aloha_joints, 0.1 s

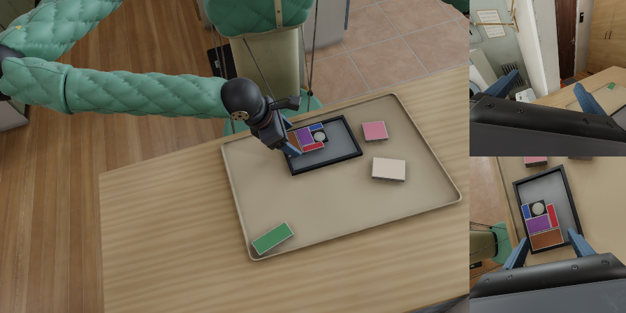R joints 98 39 -106 125 -86 50 -14, 585 29 51, -5 47 -88, 99 11 0, 76. L joints 3 50 39 140 -115 62 -8, 573 488 368, 97 -25 -7, -26 -90 -36, 110. Torso joints 601. Camera 1116 -10 831, -54 -11 -84, 6 98 -17
[0.048, 0.877, 0.686, 2.450, -2.012, 1.084, -0.132, 1.00, 1.703, 0.678, -1.851, 2.180, -1.495, 0.867, -0.238, 0.69, 0.601]

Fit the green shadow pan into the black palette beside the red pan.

[0.049, 0.878, 0.685, 2.450, -2.013, 1.084, -0.131, 1.00, 1.720, 0.698, -1.846, 2.163, -1.547, 0.857, -0.089, 0.74, 0.601]
